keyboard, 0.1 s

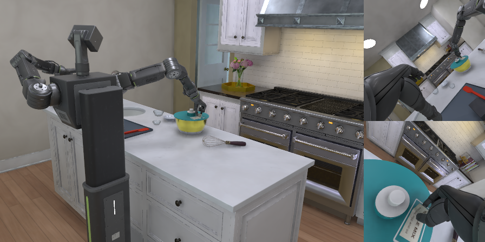R 124 572 2037, -9 99 -7, 87 11 49, 3, tips 13 27 104, 14 49 105, 5 38 55, -8 35 49, -18 35 44. L -625 354 2000, 51 81 28, -71 58 -40, 81, tips 13 11 103, 18 -89 104, 3 -90 105, -10 -89 102, -24 -88 86. Base. Camera 711, 1 29 96, 100 -2 0

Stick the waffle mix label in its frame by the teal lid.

R> i2 q1 l2 z8 index -1 2 0 middle 0 0 2 little 0 -1 2
